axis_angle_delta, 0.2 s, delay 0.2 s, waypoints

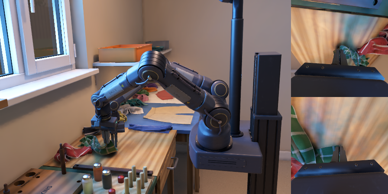R 567 41 774, 1 0 -100, -92 -39 -1, 3. L 542 196 862, 7 -26 -96, 100 1 7, 2. Base. Camera 41 1355 1353, 25 -94 -23, -97 -25 -4

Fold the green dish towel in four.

right position: -0.3 -0.3 1.0; rotation: 0.14 0.44 -0.89 0.7; gripper: 0.5
left position: 0.0 -0.1 0.3; gripper: 0.5
base: 0.0 0.0 0.0
